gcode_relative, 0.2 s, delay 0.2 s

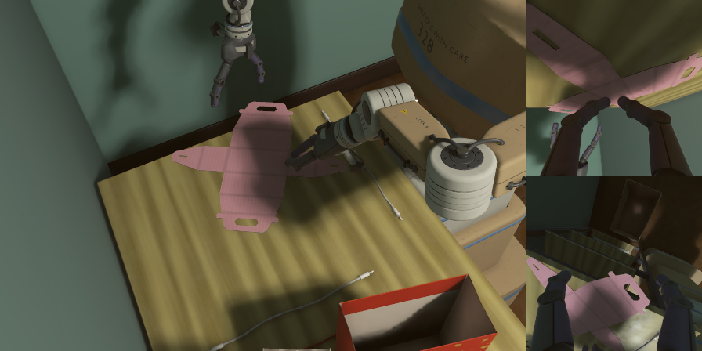R 446 -284 50, 16 11 -98, -93 -30 -19, 126, tips 0 -73 146, 0 72 146. L 425 -40 46, 51 -49 -71, 79 60 15, 10, tips 0 13 146, 0 -13 146. Base. Camera 740 626 960, -21 -57 -80, -90 43 -7

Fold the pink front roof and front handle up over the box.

T1 G91 G1 X-17.5 Y21.7 Z5.3 A2.2 B-5.1 C10.7 S114.3
T1 M100 (thumb) 0.0 5.8 1.5
T1 M100 (index) 0.0 1.5 -1.2
T2 G91 G1 X7.9 Y-8.6 Z-8.8 A-0.3 B0.4 C0.5 S10.2
